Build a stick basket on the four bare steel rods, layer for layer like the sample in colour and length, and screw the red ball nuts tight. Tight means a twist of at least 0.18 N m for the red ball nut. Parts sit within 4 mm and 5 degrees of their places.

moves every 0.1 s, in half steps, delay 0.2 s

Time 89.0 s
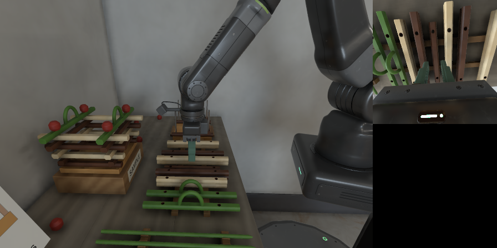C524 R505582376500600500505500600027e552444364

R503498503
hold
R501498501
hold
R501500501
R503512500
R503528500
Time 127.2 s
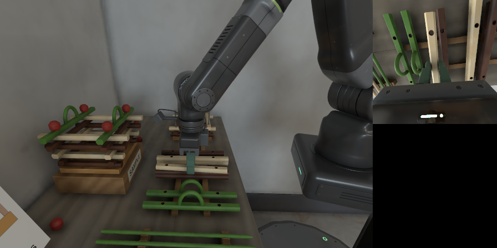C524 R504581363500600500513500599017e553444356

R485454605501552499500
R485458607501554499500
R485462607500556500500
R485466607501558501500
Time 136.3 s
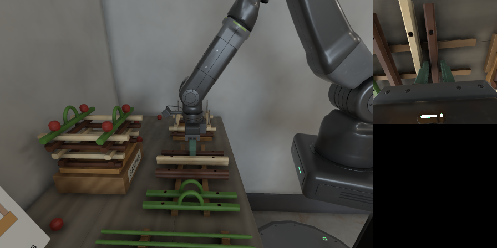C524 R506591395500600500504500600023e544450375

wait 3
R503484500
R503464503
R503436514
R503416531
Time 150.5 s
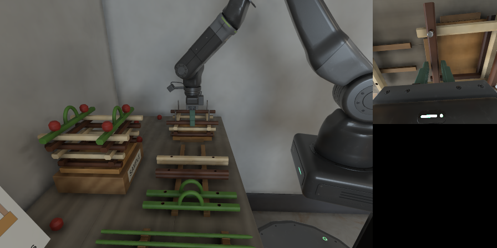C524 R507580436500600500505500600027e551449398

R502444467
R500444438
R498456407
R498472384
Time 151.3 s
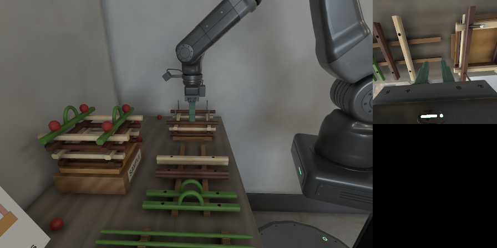C524 R506564408500600501505499600027e563438380

R500518377
R498532390
R498548409
R499552439
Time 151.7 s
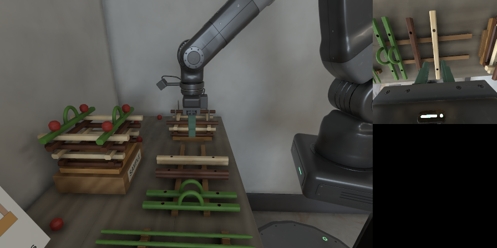C524 R505566381500600501505499600027e563437367

R502546473
R503532494
hold
hold
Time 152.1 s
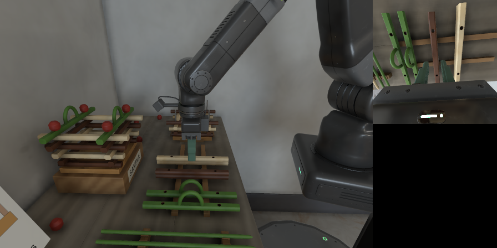C524 R505577367500600501505499600027e556442359

R501498501
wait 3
R503498503
hold
hold
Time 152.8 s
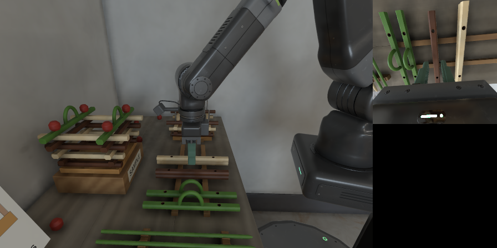C524 R505579367500600500505500600027e555443359

hold
R501512501
R501528501
R501544501
R500552500
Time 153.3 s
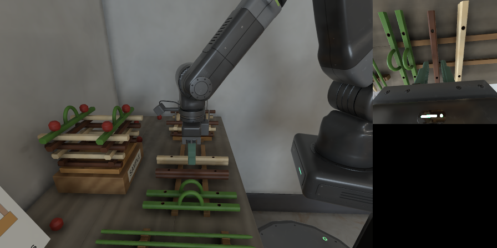C524 R505580367500600500505500600027e554443359

R501542501
R503526500
R503510500
R503502500
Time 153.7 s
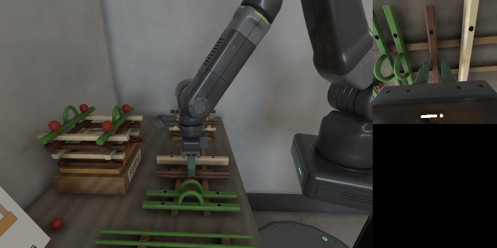C524 R505590367501600500505500600027e546449358

hold
R501498501500500500482
hold
hold
hold
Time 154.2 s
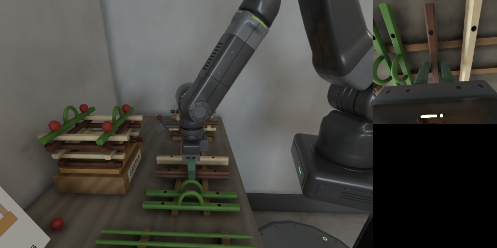C524 R505591367501600500505500600027e545450358

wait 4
R503482500
R503462503499502501500
R508442523500514500500
R512432547500530500500
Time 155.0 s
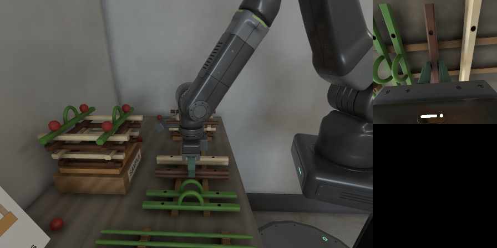C524 R505590367500600500505500600017e546449358

R519432577500544500500
R525436599500554500500
R527442611500562500500
R527450613501566499500
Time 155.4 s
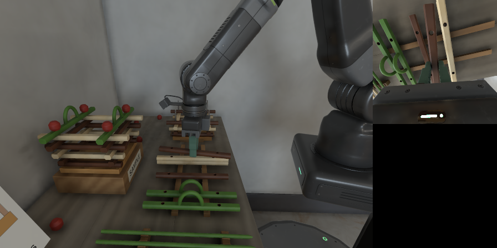C524 R507576377500600500526500597017e557441365

R527456616501568499500
R529460618503568500500
R530464619503568500500
R529468620501568499500
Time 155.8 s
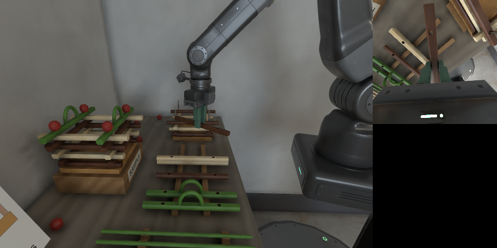C524 R513565402500600499569501573017e567435377

R527474622501566499500
R527482622501562499500
R529494618501554501500
R526506606501546501500
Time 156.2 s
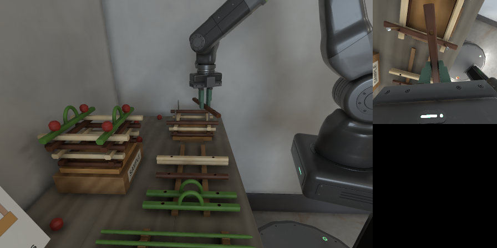C524 R520558429500600499596500529017e572434389

R518516572501528499500
R508524537
R503516514
R503504503501500501500
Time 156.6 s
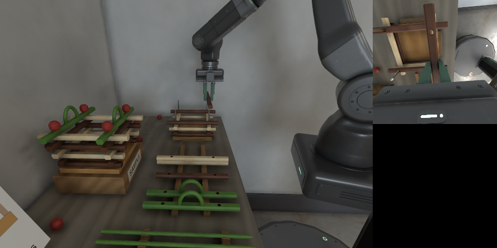C524 R525559451500600499600500496017e571438400

hold
hold
hold
hold
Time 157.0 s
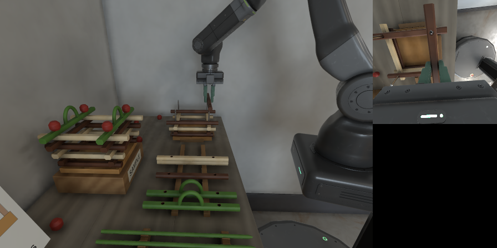C524 R525561453500600500600500495017e570439402

R500500497
hold
R500498497
hold
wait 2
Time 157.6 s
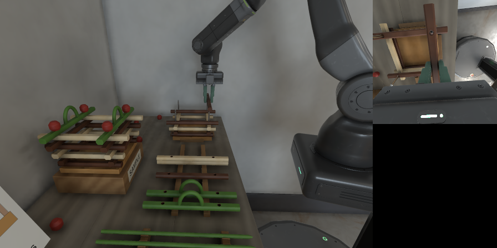C524 R525561452500600500600500495017e570439402

R503506497
R503516497
R501522499
R500526500
R501542499
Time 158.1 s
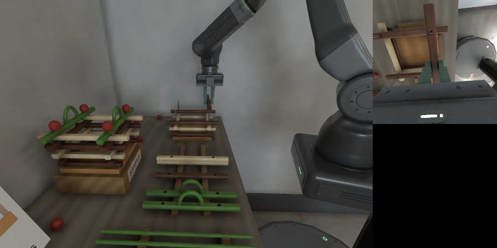C524 R525564452500600500600500495017e569440402

R501554499
R501546499
R501530499
R503512497
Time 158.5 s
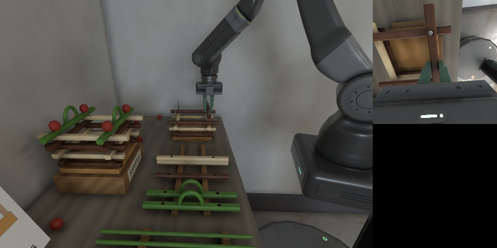C524 R525574452500600500600500495017e564444406

hold
R501498499
hold
R501500499500500500514
R501500499500500500510
hold
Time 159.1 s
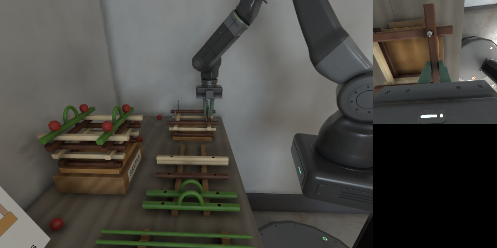C524 R525577452500600500600500495017e562445407

hold
hold
hold
R501496499
R501482499
